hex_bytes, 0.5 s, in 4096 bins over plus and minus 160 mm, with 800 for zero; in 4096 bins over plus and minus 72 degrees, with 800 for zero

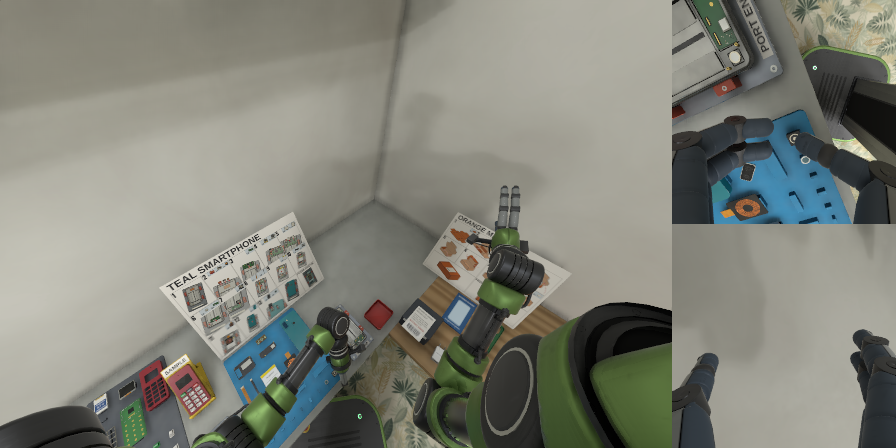R 470 433 457, 34 -19 92, -33 -94 -8, 126, tips 0 -75 146, 12 74 147, -12 74 147. L 15 904 174, 3 100 2, 22 1 -97, 18, tips 0 18 130, 12 -17 131, -12 -17 130. Base. Camera 1707, 0 73 68, 100 0 0

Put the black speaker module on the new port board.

8028067FB8008008000008008008008008008008008008006FC86B8C17C380A560DB0800800800800800800800800800800800800
